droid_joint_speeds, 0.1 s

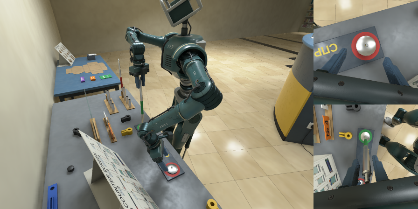R joints 107 -9 -93 92 107 -84 -30, 306 137 332, -1 -1 -100, -76 -65 1, 30. L joints 70 87 -112 103 82 -75 10, 206 485 76, -44 7 -90, 17 99 0, 82. Torso joints 488. Base. Camera 308 999 721, -10 -85 -52, -99 11 0

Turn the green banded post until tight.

[-0.13, 0.05, 0.14, 0.07, -0.14, -0.11, -1.93, 0.73, 0.01, 0.02, 0.01, 0.02, 0.00, -0.02, 0.00, 0.25, -0.005, 0.000, 0.000, 0.00]
